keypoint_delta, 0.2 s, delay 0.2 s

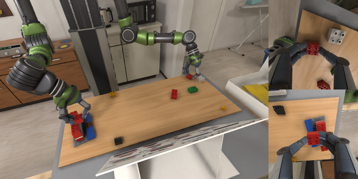R -265 413 337, -2 100 -1, -96 -3 -29, 25, tips 0 -21 144, 12 22 146, -12 21 146. L 321 519 713, 0 100 0, 48 0 -88, 25, tips 0 20 144, 12 -22 146, -12 -22 146. Camera 547, -6 64 76, 100 9 0

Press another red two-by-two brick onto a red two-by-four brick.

R470503489481499499512499501t500528487i500476490m500475490 L500500500493500513507500487t500473487i500525490m500525490
